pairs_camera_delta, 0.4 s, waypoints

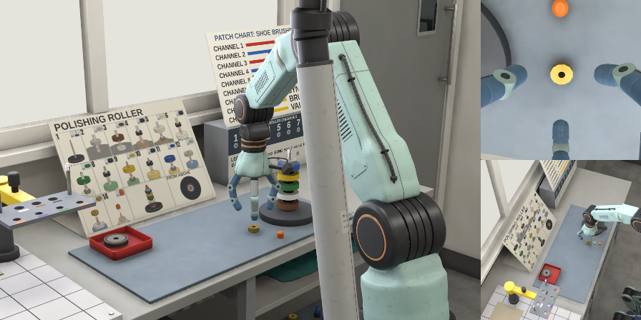R 33 118 1612, 1 96 29, -87 15 -48, 70, tips 0 -43 146, 37 21 146, -37 21 146. Base. Camera 1457, 0 -96 -29

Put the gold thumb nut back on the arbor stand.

position x=-1 y=+37 z=+9 rotation rx=+0.0 ry=+0.1 rz=+0.1 grip=-10 thumb thumb_x=+0 thumb_y=+6 thumb_z=+0 index index_x=-5 index_y=-3 index_z=+0 middle middle_x=+5 middle_y=-3 middle_z=+0 | base forward=+0 left=+0 turn_left=+0.0
